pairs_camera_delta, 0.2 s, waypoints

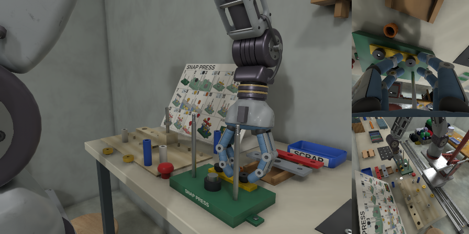R 142 113 521, -9 99 6, 82 11 -57, 30, tips 19 -23 147, 18 23 147, -18 22 147, -18 -22 147. Camera 1104, -2 -97 -22

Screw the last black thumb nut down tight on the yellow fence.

position x=+3 y=+0 z=-2 rotation rx=+0.1 ry=-28.1 rz=-5.0 thumb thumb_x=-1 thumb_y=-1 thumb_z=+0 index index_x=+0 index_y=+0 index_z=+0 middle middle_x=+0 middle_y=+0 middle_z=+0 ring ring_x=+0 ring_y=+0 ring_z=+0
